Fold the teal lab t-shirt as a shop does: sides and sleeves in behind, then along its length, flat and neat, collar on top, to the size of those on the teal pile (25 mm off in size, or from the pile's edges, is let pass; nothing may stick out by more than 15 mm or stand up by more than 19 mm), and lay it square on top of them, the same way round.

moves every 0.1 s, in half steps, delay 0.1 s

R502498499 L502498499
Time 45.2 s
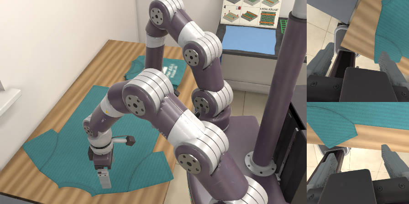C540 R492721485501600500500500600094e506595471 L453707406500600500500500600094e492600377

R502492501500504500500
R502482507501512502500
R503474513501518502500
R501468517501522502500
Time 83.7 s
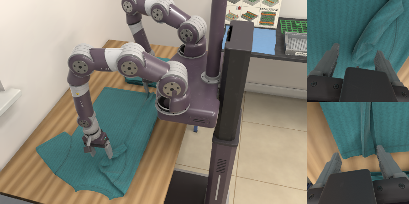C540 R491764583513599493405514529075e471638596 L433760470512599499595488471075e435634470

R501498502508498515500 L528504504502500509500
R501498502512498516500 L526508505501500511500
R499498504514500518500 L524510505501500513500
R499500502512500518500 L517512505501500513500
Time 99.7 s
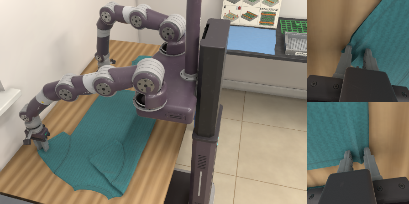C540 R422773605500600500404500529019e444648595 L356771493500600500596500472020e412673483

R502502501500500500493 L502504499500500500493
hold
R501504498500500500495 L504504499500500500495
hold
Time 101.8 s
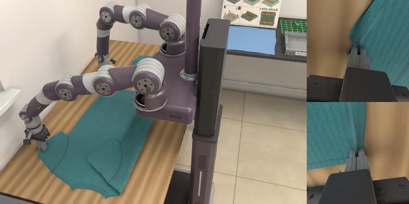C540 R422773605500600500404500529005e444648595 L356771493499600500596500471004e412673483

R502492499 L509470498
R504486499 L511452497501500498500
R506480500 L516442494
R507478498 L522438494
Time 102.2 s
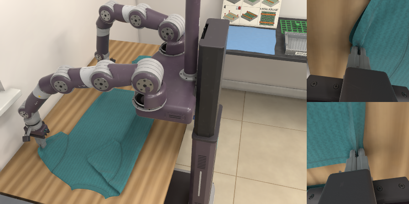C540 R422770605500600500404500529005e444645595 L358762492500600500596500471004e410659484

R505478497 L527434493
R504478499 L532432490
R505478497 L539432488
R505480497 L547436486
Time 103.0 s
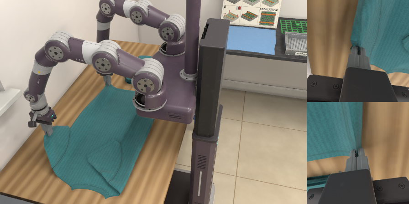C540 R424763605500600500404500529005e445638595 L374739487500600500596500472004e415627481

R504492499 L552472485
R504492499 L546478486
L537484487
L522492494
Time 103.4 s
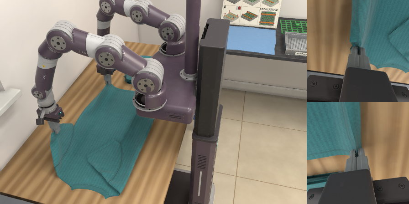C540 R425761605500600500404500529005e446636595 L385733484500600500596500472004e420617480

hold
hold
L502498499500502500500
L502498499
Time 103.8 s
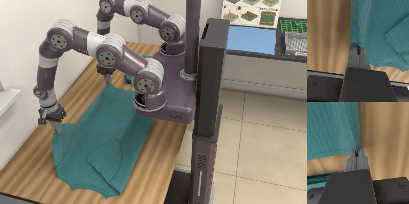C540 R425761605500600500404500529005e446636595 L386733484500600500596500471004e421615479

L502498499500500500500
hold
hold
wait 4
B493500500
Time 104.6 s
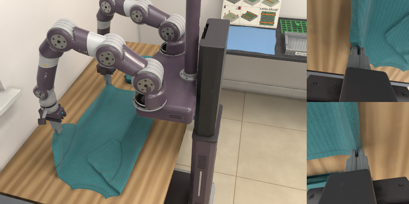C540 R425761605500600500404500529005e446636595 L386733484501600500596499471004e421615479

B479500500
B464500500
B455500500
B453500500
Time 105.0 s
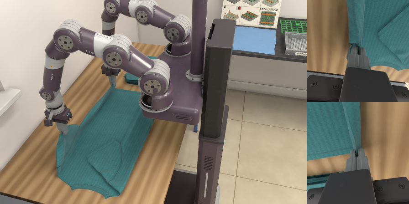C540 R435762602501600500404501529005e454636592 L396733481501600500596499471004e429615477

B460500500
B474500500
hold
hold
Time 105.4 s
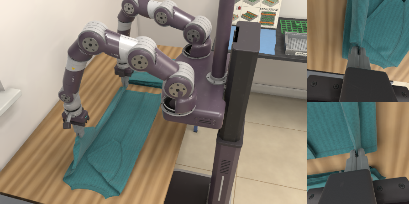C540 R450761597499600500404499529005e470637587 L412732476500600500596500471004e445616472

hold
hold
hold
hold
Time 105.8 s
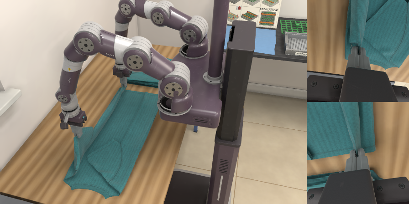C540 R448762598500600500404500529005e470637587 L410733477501600500596499471004e445616472

hold
hold
hold
hold
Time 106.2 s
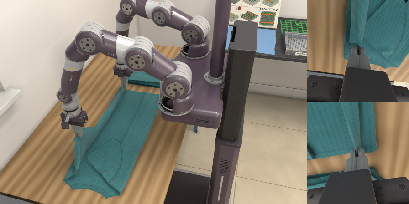C540 R449762598500600500404500529005e470637587 L411733477501600500596499471004e445615472

hold
hold
hold
hold
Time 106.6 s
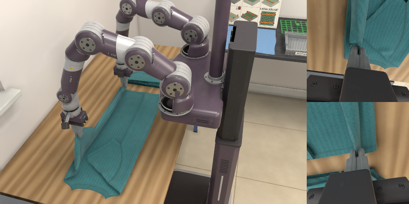C540 R449761598500600500404500529005e470636587 L411733477500600500596500471004e445615472

hold
R502498501503500505500 L514502496501500504500
R502498501504500507500 L527504493502500509500
R504500499505500512500 L536506489501500511500
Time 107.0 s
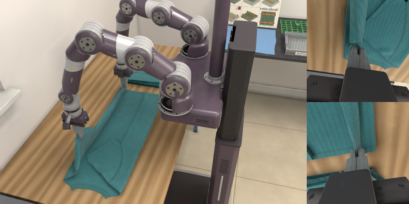C540 R449762598498600501404497529005e470636587 L413734476497600500596503471004e446614472

R504500499506500514500 L539510488501500513500
R504500501508500515500 L543516487502500515500
R502502501510500517500 L545520488501500517500
R502502501509500519500 L547526486501500519500
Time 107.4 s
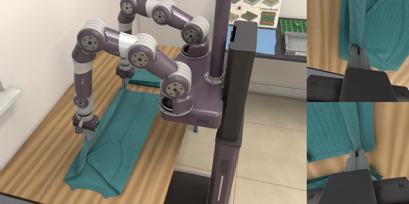C540 R449762598488599506405487528005e470635587 L421737474488599501595512471004e447613471

R504502499511500520500 L548532484502500521500
R506504500511500520500 L546536486502500523500
R506504502511500522500 L541540488502500523500
R504504501513500522500 L534542491502500523500
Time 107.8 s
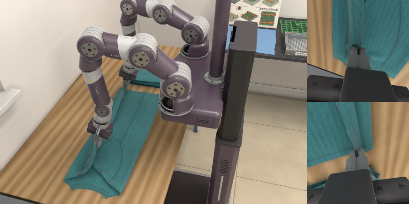C540 R450763597471595514409468527005e471638587 L431745470470595503591529471004e445621469

R504504499513500522500 L529542492502500523500
R504504499511500522500 L525540492502500523500
R504504501511500522500 L522538496500498521500
R504506501509500519500 L518534497501498519500
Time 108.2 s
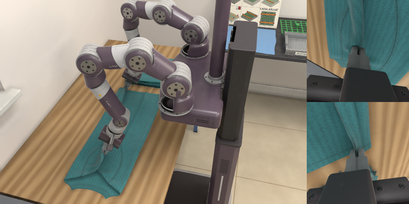C540 R450764597457587521415452523004e470643587 L437754469455589503586544472004e442637468

R504506501508500517500 L516530496501500517500
R504504499507500512500 L511528497500500515500
R504502499506500510500 L509522498499500510500
R502500501504500507500 L507512498500500506500
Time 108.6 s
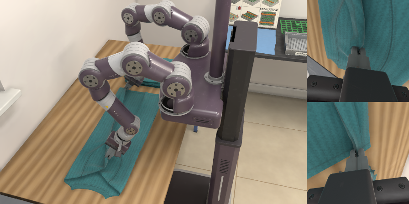C540 R451765597448582525421443521004e470649587 L439760468446584503581552472004e442649468

Le514502494
hold
hold
L500498500
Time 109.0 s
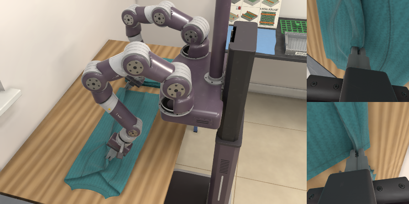C540 R451765597447581526421442520004e470650587 L439761468445584504580553473004e443650467

hold
hold
hold
R501500498
hold
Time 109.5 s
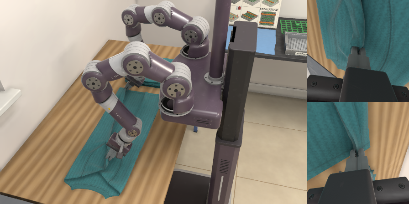C540 R451766597447581526421442520004e470649587 L439761468445584503580553473004e443650468

hold
R502498501
hold
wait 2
R502496499500500500522 L502496501501500498522
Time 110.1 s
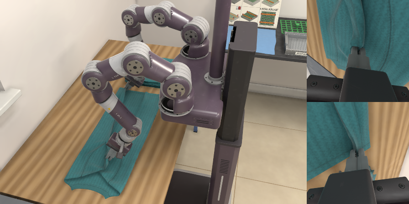C540 R451766597447581526421442520004e470650587 L439761468445584503580553473004e443650468

R504494499499500498500 L504496501
L504496499501502498500
R504496499 L504496499
R502496499
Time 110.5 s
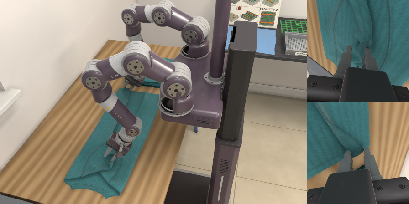C540 R451765597448582525421443521026e471649587 L439760468447585504581552472026e443648467

hold
hold
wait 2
R502494499496500491533 L500494500498500491539
R503490497490500483500 L500490500499500483500
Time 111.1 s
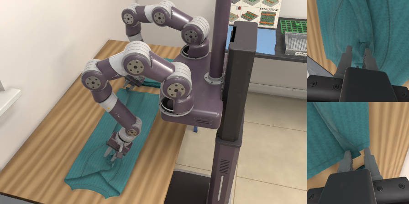C540 R451765597449582525420444521026e470647587 L440760468448585504581551472026e443647467

R503488497487500478500 L500490500498500477500
R503486497487500473500 L500490500497498472500
R504488495484500469500 L499492502497500468500
R502494494482500466500 L499494504498500464500
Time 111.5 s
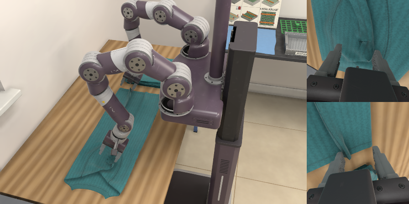C540 R452763596465592517411461525059e471638587 L439759468464593502589535472065e443637468

R502498494481500466500 L499496504498500464500
R502500494482500466500 L499498504498500464500
R503502497484500469500 L498502506497500468500
R501504496483500470500 L500504506498500470500
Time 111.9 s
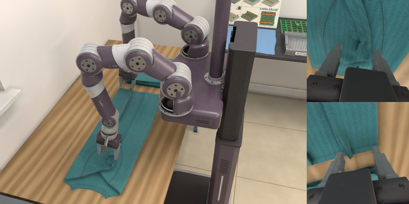C540 R452763596489599505405488528059e470636587 L439758469490599500595510472065e442632470

R501504496486500475500 L500504508499500475500
R501502498491500481500 L501502504497500481500
R501500498 L500500500499500489500
R502500499499500498500
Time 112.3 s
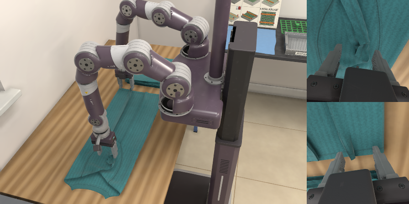C540 R452764596505600497404506529059e469639587 L438759471506600499596494472065e441633471

hold
hold
R504502501499500498500 L498502501501500498500
R506504502497500495500 L495508505500500494500
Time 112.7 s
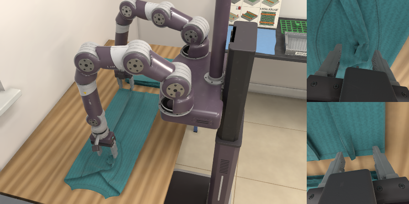C540 R452764595507600497404507529059e469639587 L438759471508600499596492471065e441633471

R508506502496500493500 L496512505498500491500
R512510501496500493500 L501516504498500491500
R515516500498500493500 L504520501500500494500
R518520497498500493500 L504524499500500494500
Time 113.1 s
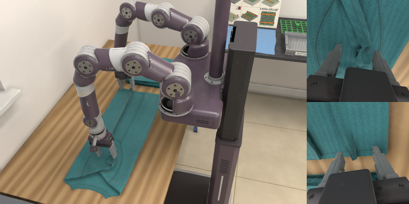C540 R453766596512599494405513528059e469642588 L437762472514599498595486472065e439637472

R518516497497498495500 L509518496
R520508495 L514508496501500498500
R522502496 L521500493
R522498494 L527498491
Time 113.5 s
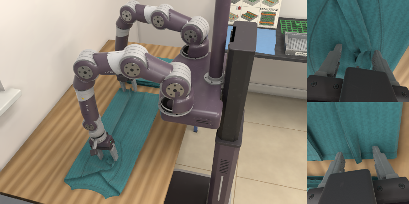C540 R457769595516598492405517527059e469645589 L439766471517599498594483472065e438641471

R521498493 L534498491
R521500493 L536500491
R521500493 L534500491
R522500494 L532498490
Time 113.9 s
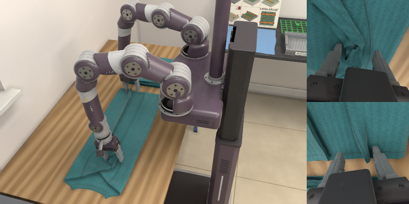C540 R461769594515599492405517527059e470644590 L445766469517599498594483472065e439640470

R522498494 L532498490
R521498493 L529498492e494502492
R518498495 L525498492
R516500496 L523500492500500500500
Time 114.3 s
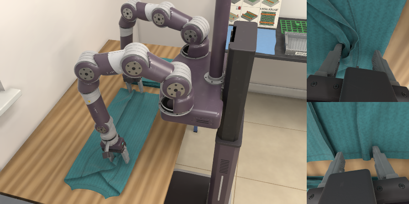C540 R466769593515599492405517527059e470643590 L452766467517599499594483472065e439640468

R518500495 L523500492
R516498496 L521498493
R511498497 L513498497
Le490502499
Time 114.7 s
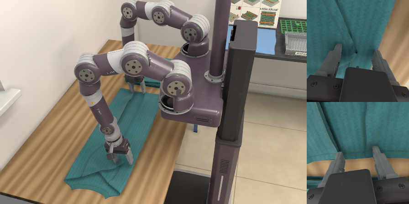C540 R469770592515599492405517527059e471643591 L456766466517599499594484472065e440641467

hold
hold
R502488501503502505495 L502490499501498504493
R504478499506502510500 L502478499501494511500
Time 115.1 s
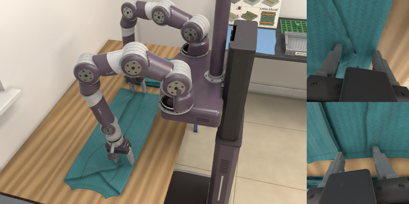C540 R469770592515599492405517527059e471643591 L457766466517599499594483472065e439641467

R507470498507500512500 L504470499502492515495
R507468498506500514500 L504468499501492517500
R502474499506502514500 L500476500500490516500
R501482496507504512500 L498482501500488515500
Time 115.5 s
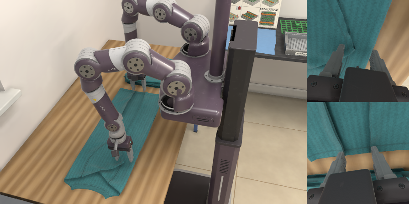C540 R470763591505600497404505529054e473634590 L457760466505600500597495477055e441634466

R500490494504506507500 L500490500500482508500
R500494492501508502500 L500494500499476502500
R503494488500510500500 L498496501500472500500
R502494486500512500500 L498496501500470500500
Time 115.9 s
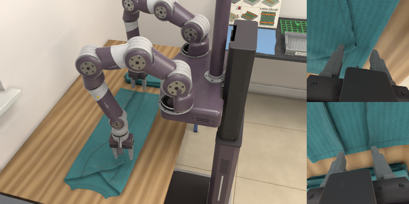C540 R470761590500600500406500533054e473633589 L457758466500600500599500490055e442633466

R500496485500514500500 L498496501500470500500
R500496484500514500500 L495496503500468500500
R502494480500512500500 L493496504500466500500
R502494478500512500500 L492496506500466500500
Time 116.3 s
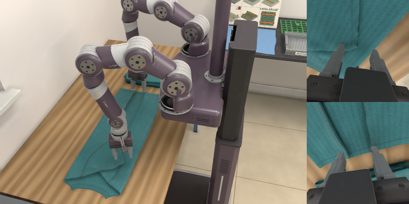C540 R469760587500600500410500543054e471632585 L455758466500600500599500517055e442632467

R503496476500514500500 L492496506500466500500
R501496473500514500500 L490496507500464500500
R500496469499514502500 L487496509500464500500
R499494466498514501500 L485498510500464500500
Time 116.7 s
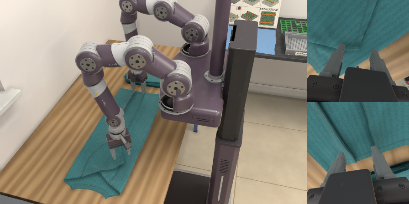C540 R469760582500600501414500551054e470631581 L453757468500600500592500540055e442631469

R500494465498516499500 L482498512502464501500
R500496463500516500500 L480496511502462501500
R499498458500514500500 L478496513500462500500
R498496456500514500500 L475498514500462500500
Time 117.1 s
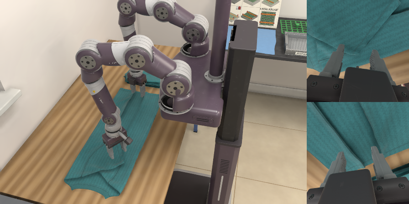C540 R469759574500600500421500561054e468630574 L449757470500600500577500564055e442630471

R496496455499516502500 L473498515500462500500
R494496453498516501500 L473496515500462500500
R496498449498514499500 L470496517500464500500
R496498447498514499500 L468498518499464502500
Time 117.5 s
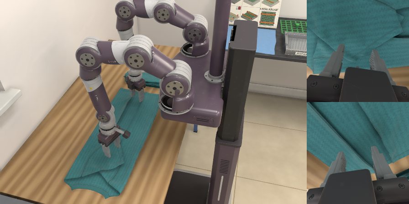C540 R468759564500600500429500570054e466630564 L443757474500600500555500584055e442630474

R494498446498514499500 L466498519499464502500
R492498446500514500500 L464496519502464501500
R493498444499514502500 L464496519502466501500
R493496444498514501500 L461498520500466500500
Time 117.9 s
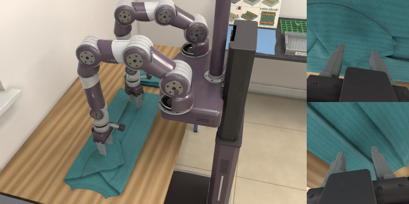C540 R466758552500600501437500577054e466630552 L435756478500600500530500596055e442630477

R491496443498512499500 L461498520500466500500
R491498443498512499500 L459498522499468502500
R491498443498512499500 L459498520499470502500
R490498445498512501500 L461498520500470500500
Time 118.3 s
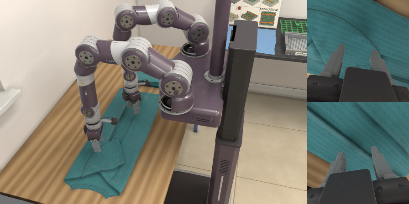C540 R464758538500600500446500584054e468630537 L425756483500600500502500600055e441632480

R490498447499512502500 L461496520500472500500
R489498449500510500500 L464498519500474500500
R491498452500508500500 L464498519499474502500
R491498452500508500500 L466498518499476502500
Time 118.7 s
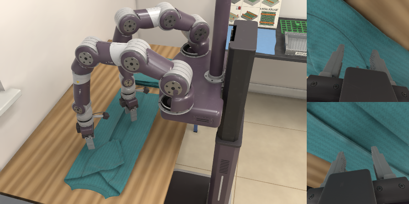C540 R461758527500600500453500588054e470630528 L416756487501600500480501598055e440634482

R490498456500508500500 L468496518502480501500
R491498458499508502500 L471498515502482501500
R494498463499508502500 L473498513499484502500
R495498472500506500500 L480498513499486502500
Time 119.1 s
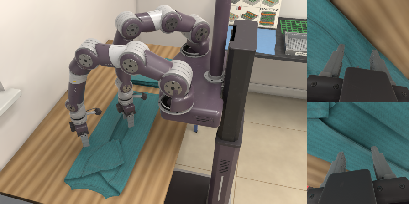C540 R459758518500600500458500591054e471631523 L409756490500600500467500594055e439636483

R497498482 L489496509
L497498503500498500500
L502498501
hold
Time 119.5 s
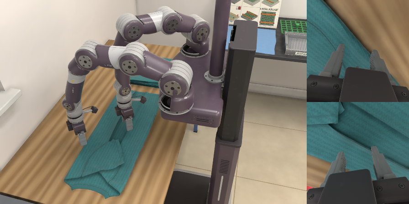C540 R458758514500600500461500592054e472631520 L406756492500600500461500592055e439638483

hold
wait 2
R501498502 L504498501
hold
hold
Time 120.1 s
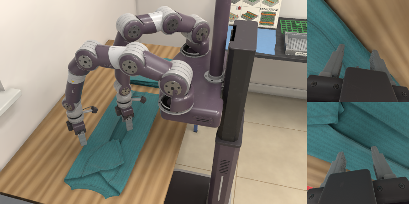C540 R458758514500600500460500592054e472631521 L406756492500600500461500592055e439638483

hold
B500499497
B499498489
B499496477
B499494465
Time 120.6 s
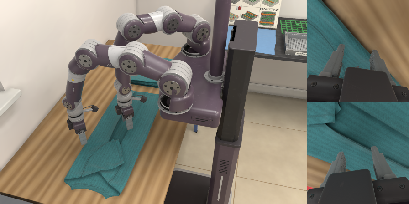C540 R459758518500600500464500593054e473631524 L407756497500600500464500593055e438638488

R503498503 B498492454
R503498503 B497490444
B497489436
B497488430
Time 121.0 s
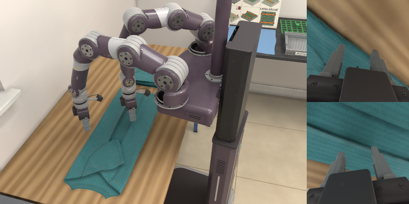C540 R463758532500600500477500597054e477631534 L409756519500600500477500597055e439638502

B497487426
B497487423
B496487424
B496487425
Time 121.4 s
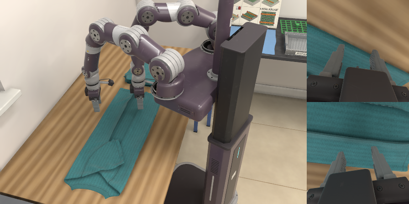C540 R475758554500600500499500600054e488631552 L418756553500600500500500600055e444638529

B497487430
B497489435
B497490443
B498492453
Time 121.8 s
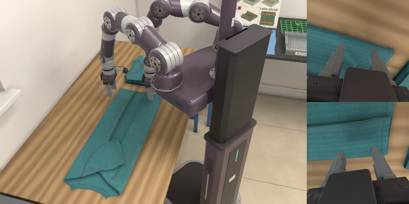C540 R491758572500600500522500598054e506631569 L436756584500600499522501597055e457638559

B499494465
B499496476
B500498488
hold
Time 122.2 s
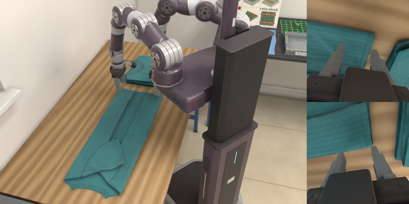C540 R498758578500600500530500595054e512631573 L444756594500600500530501595055e463638567

hold
hold
hold
hold
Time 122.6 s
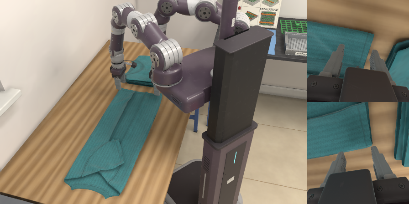C540 R497758578500600500530500595054e512631573 L443756594500600500530500595055e463638567

R500508500 L502506499
R498518499 L501516498
R496526499 L501526498
R494530498 L501530498
